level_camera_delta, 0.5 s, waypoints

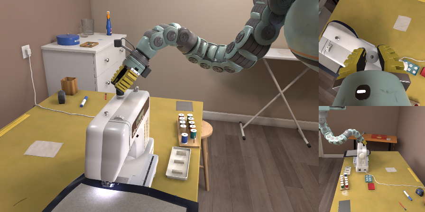R -124 292 818, -60 75 -27, -42 -1 91, 25. Camera 639, 1 41 91, 100 -3 0

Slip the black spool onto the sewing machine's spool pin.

R501506500500500500518
